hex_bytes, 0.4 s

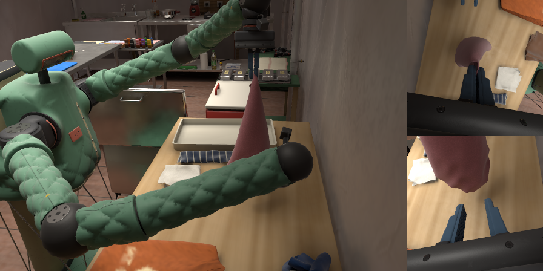R 161 518 764, -6 65 76, 100 0 7, 31. L 134 289 945, -3 97 -24, -99 0 10, 2. Base. Camera 746, -2 46 89, 100 4 0

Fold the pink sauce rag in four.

800800800800800800B83800800800800800800FEE800800800
